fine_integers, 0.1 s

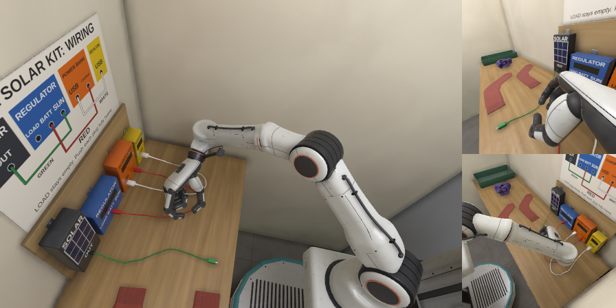R 607 -127 109, -39 54 -74, 76 64 8, 12, tips 24 43 155, 25 91 157, 9 62 105, -14 57 94, -30 56 85. Camera 530 238 892, -2 -66 -75, -97 -15 16
60676,-12691,10950,-10065,-22538,-4807,1177,2412,4316,15456,2484,9085,15662,876,6162,10523,-1411,5670,9378,-3045,5558,8500

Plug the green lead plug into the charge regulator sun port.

58774,-11481,10530,-7619,-24001,-3484,1164,2418,4358,15457,2477,9082,15654,868,6137,10469,-1411,5654,9329,-3018,5562,8509
